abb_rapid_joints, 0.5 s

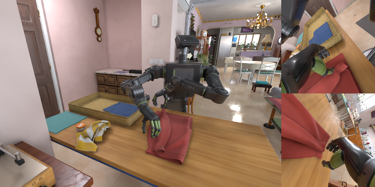R joints 69 44 -59 74 83 -62 -46, 630 -256 889, 27 -14 -95, 46 89 0, 46, tips 15 16 125, 21 77 125, 4 77 125, -12 77 122, -27 79 109. L joints 70 -2 -77 108 75 -71 -3, 244 -183 890, 0 0 -100, 29 96 0, 46, tips 15 -16 124, 21 -77 125, 4 -77 125, -12 -77 121, -28 -79 109. Torso joints 348. Base. Camera 1239 -242 1295, -95 -9 -31, -9 100 -1
T_ROB_R: MoveAbsJ [69.4,44.0,-59.1,74.4,82.6,-62.2,-46.2], vmax, fine, tool0;
T_ROB_R: g_MoveTo 45.8;
T_ROB_R: Set_thumb [15.1,16.3,124.5];
T_ROB_R: Set_index [21.1,77.1,125.4];
T_ROB_R: Set_middle [3.9,77.1,125.0];
T_ROB_R: Set_ring [-12.4,77.1,121.7];
T_ROB_R: Set_little [-27.2,79.4,109.2];
T_ROB_L: MoveAbsJ [69.9,-1.8,-77.4,107.6,75.4,-71.3,-2.6], vmax, fine, tool0;
T_ROB_L: g_MoveTo 45.8;
T_ROB_L: Set_thumb [15.4,-16.4,124.3];
T_ROB_L: Set_index [21.0,-77.2,125.0];
T_ROB_L: Set_middle [4.1,-77.2,125.4];
T_ROB_L: Set_ring [-12.2,-77.0,121.4];
T_ROB_L: Set_little [-27.6,-79.1,109.3];
Set_torso [347.8];
Set_base [0.0,0.0,0.0];

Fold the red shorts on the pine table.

T_ROB_R: MoveAbsJ [70.6,44.6,-58.8,75.0,83.1,-63.7,-45.7], vmax, fine, tool0;
T_ROB_R: g_MoveTo 46.2;
T_ROB_R: Set_thumb [15.0,15.8,124.3];
T_ROB_R: Set_index [21.1,77.8,125.2];
T_ROB_R: Set_middle [4.5,77.1,125.1];
T_ROB_R: Set_ring [-12.3,77.2,121.7];
T_ROB_R: Set_little [-27.1,79.5,109.2];
T_ROB_L: MoveAbsJ [73.1,-1.7,-77.9,107.6,78.0,-69.8,-1.6], vmax, fine, tool0;
T_ROB_L: g_MoveTo 46.1;
T_ROB_L: Set_thumb [15.4,-15.8,123.8];
T_ROB_L: Set_index [20.9,-77.3,125.0];
T_ROB_L: Set_middle [3.9,-77.2,124.5];
T_ROB_L: Set_little [-28.0,-79.6,108.8];
